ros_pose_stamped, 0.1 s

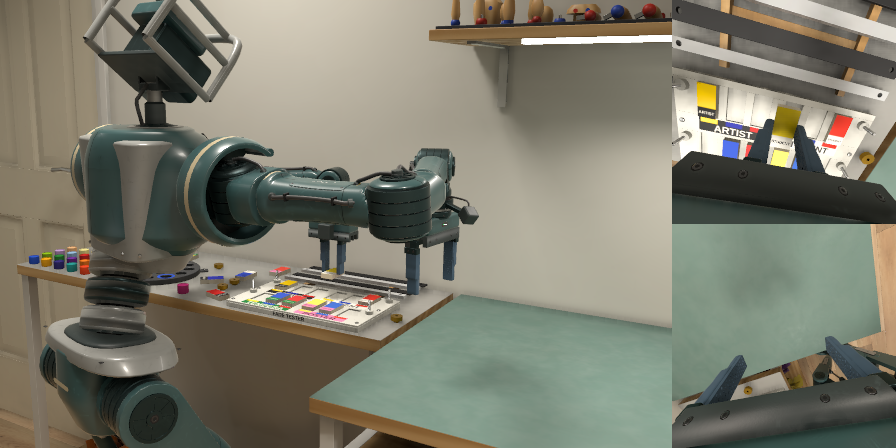R 361 -383 163, 1 -1 -100, -99 -14 0, 110. L 495 30 81, 0 1 -100, 30 -95 0, 29. Base. Camera -618 -1192 514, 66 72 -19, 74 -68 1
right_pose: {position: {x: 0.3612, y: -0.3832, z: 0.1626}, orientation: {x: 0.756, y: -0.655, z: 0.004, w: 0.000}}
right_gripper: {position: 0.1100}
left_pose: {position: {x: 0.4951, y: 0.0296, z: 0.0808}, orientation: {x: -0.989, y: -0.151, z: -0.001, w: 0.002}}
left_gripper: {position: 0.0291}
base: {forward: 0.0000, left: 0.0000, turn_left: 0.000}

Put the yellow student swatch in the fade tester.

right_pose: {position: {x: 0.3612, y: -0.3829, z: 0.1626}, orientation: {x: 0.756, y: -0.655, z: 0.004, w: 0.000}}
left_pose: {position: {x: 0.4923, y: 0.0150, z: 0.0568}, orientation: {x: -0.989, y: -0.148, z: -0.001, w: 0.000}}
left_gripper: {position: 0.0213}
base: {forward: -0.0001, left: 0.0001, turn_left: 0.000}
